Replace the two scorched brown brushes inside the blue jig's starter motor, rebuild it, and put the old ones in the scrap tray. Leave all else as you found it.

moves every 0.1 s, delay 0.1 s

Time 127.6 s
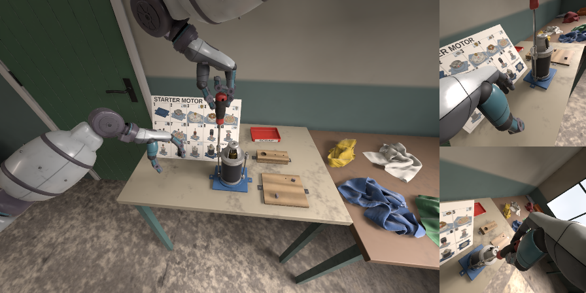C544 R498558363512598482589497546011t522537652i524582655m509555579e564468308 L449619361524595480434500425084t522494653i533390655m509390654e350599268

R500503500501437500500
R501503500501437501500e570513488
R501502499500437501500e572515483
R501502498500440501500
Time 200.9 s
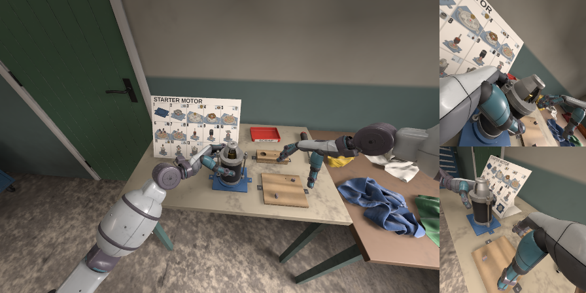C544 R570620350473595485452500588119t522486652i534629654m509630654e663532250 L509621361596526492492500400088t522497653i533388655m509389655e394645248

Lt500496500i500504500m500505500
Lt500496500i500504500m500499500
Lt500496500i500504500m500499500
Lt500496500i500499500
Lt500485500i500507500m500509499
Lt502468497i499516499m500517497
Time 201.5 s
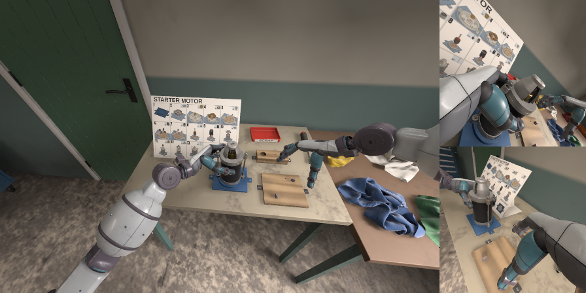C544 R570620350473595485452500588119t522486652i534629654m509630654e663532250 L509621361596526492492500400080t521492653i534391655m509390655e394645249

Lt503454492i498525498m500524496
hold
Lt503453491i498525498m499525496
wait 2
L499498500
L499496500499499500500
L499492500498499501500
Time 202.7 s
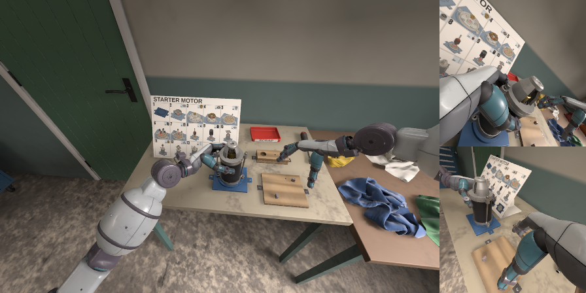C544 R570620350473595485452500588119t522486652i534629654m509630654e663532249 L509618361596528493495495400077t514489653i532393655m508391655e396645249

L498484499499499501500
hold
hold
hold
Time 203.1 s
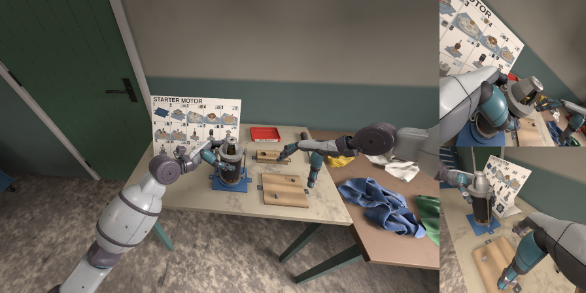C544 R570620350473595485452500588119t522486652i534629654m509630654e663532250 L509614361595529494496493400077t513489653i532394655m508391655e396645251

hold
hold
hold
L499495498
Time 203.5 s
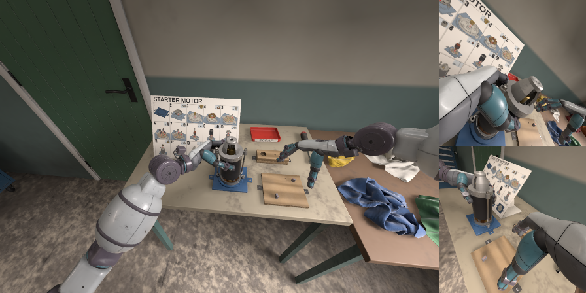C544 R570620350473595485452500588119t522486652i534629654m509630654e663532250 L509614361596529494496493400077t513489653i532394655m508391655e396645251

L499495497
hold
hold
hold
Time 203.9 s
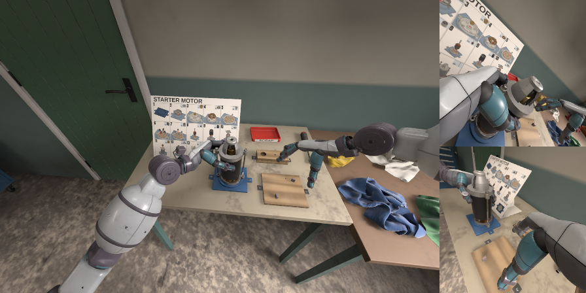C544 R570620350473595485452500588119t522486652i534629654m509630654e663532250 L509614361596529494496493400077t513489653i532394655m508391655e396645251

hold
hold
hold
hold
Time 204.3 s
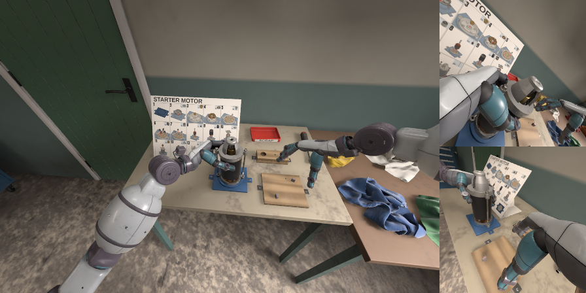C544 R570620350473595485452500588119t522486652i534629654m509630654e663532250 L509614361596529494496493400077t513489653i532394655m508391655e396645251

L499494499
L499492499
L499488499
L499485499
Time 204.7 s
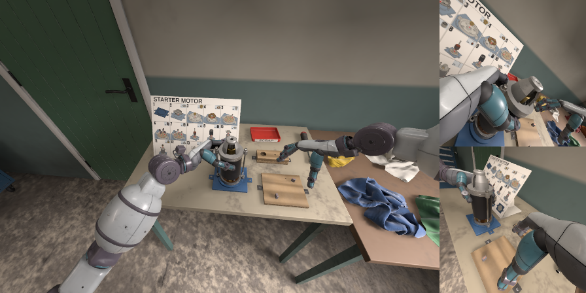C544 R570620350473595485452500588119t522486652i534629654m509630654e663532250 L509613361596529494496493400077t513489653i532394655m508391655e396645251

L499480499
L499477499500500501500
L499473499
L499470499
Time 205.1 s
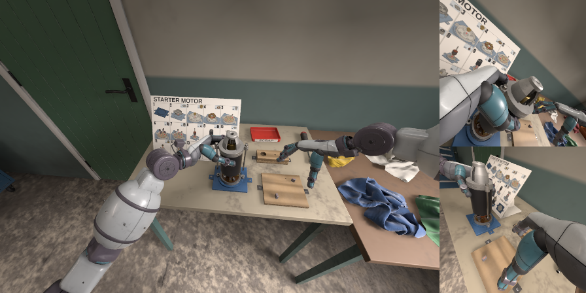C544 R570620350473595485452500588119t522486652i534629654m509630654e663532250 L509605361595530494496492400077t513489653i532394655m508391655e396644255

L499466499
L498463499
L499461499
L499458499
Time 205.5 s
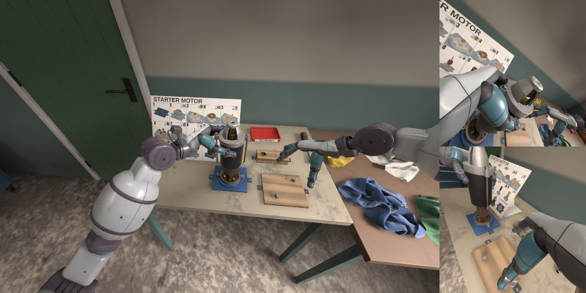C544 R570620350473595485452500588119t522486652i534629654m509630654e663532250 L509592361595529494496492400077t513489653i532394655m508391655e397642263

L499456499
L497454499
L493456499
L487459499
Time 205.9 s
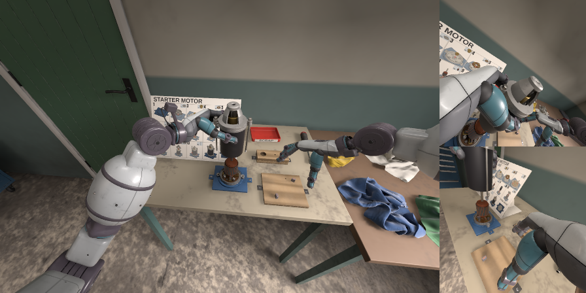C544 R570620350473595485452500587119t522486652i534629654m509630654e663532250 L508576361595529494496492400077t513489653i532394655m508391655e398637273

L480466499
L473472500
L466479500
L459484500
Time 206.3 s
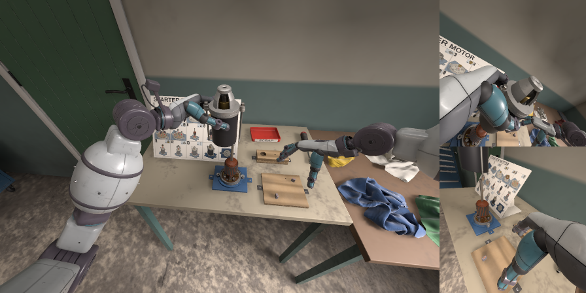C544 R570620350473595485452500588119t522486652i534629654m509630654e663532250 L498566361595530494496492400077t513489653i532394655m508391655e391631277

L454491500e472492485
L451495501e472494480
L451499501e472495478
R499499499t500502500i500498500m500498500 L452501501
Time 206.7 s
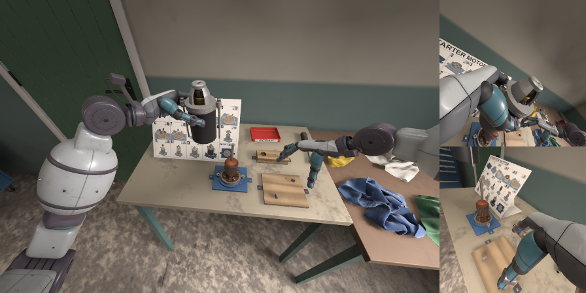C544 R570620350473595485452500588119t522486652i534629654m509630654e663532250 L479565362595529494496493400077t513489653i532394655m508391655e380628269

R494498501500501500500t500505501i500494500m500494500 L454506500
R487497503500503500500t499508501i500492500m500491500 L457510500
R475496507500506500500t499510501i500491499m500490500 L461518500
R463495511501509500500t500511500i500491499m500489500e489497527 L466524500
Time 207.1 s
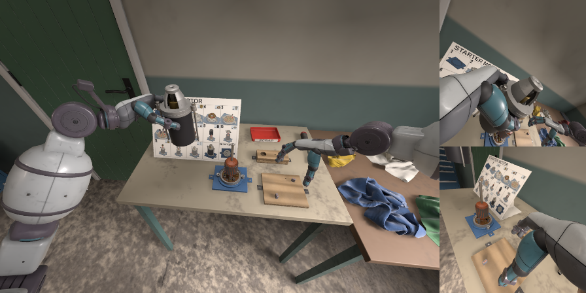C544 R566620351472595485454500589109t521492653i533620655m509623654e662532251 L464569362595529494496493400077t513489653i532394655m508391655e373627261

R455493515501510500500t500511500i500495500m500489500 L473531500
R451494515501511500500t500505500i500495500m500495500 L479534499
R450493516501512500500t500502500i500498500m500499500 L487538499
R450493515501512500500t500505500i500495500m500499500 L492539499e510514477
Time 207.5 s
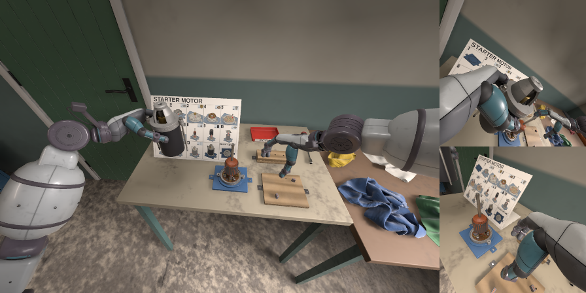C544 R548617357470595490467500595088t521503653i533612654m509612654e657530264 L453583362595529494496492400077t513489653i532394655m508391655e371630249

R453492515501511500500t500502500i500498500 L496538498
R458493513501510500500t500503500i500498500m500498500e477503536 L498532498
R468495509501507500500t500499500i500501500e479501529 L499526498
R479497505500505500500 L499520498
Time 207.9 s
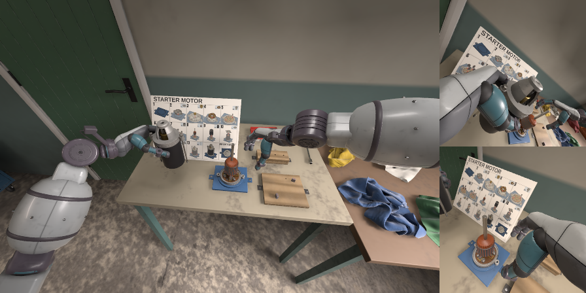C544 R529615363469595494482500598083t521506653i533609654m509611654e647532280 L452599362595529494496492400077t513489653i532394655m508390655e376635240

R491497502 L500512498
L501507498
hold
hold
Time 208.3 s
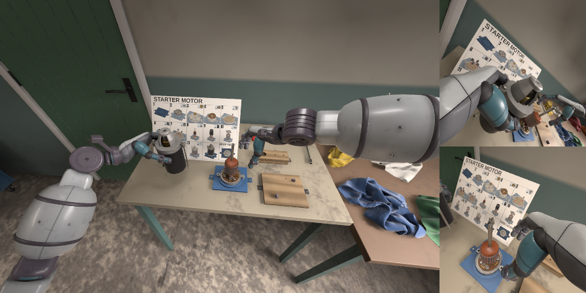C544 R525615365469595495485501599084t521506653i533610654m509611654e643532286 L452606362595529494496492400077t512489653i532394655m508390655e378638237

hold
hold
L499496499
hold
hold
